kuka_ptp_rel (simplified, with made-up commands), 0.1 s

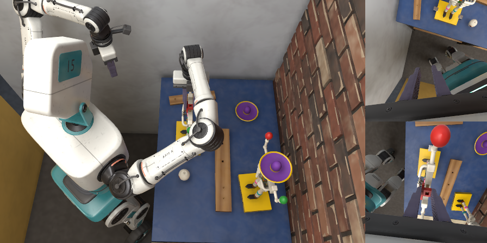R joints 123 24 -111 84 -57 100 12, 445 -152 335, -16 -15 -98, 68 -74 0, 25. L joints 141 34 -94 107 138 -101 53, 301 118 456, -1 0 -100, -39 -92 0, 30. Torso joints 393. Base. Camera -40 -561 1474, 33 30 -90, 69 -72 1

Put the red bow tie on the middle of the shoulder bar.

R: PTP_REL {A1 -0.68, A2 0.17, A3 -0.24, A4 0.64, A5 -0.55, A6 -0.85, A7 0.29}
R: GRIP(0.0)
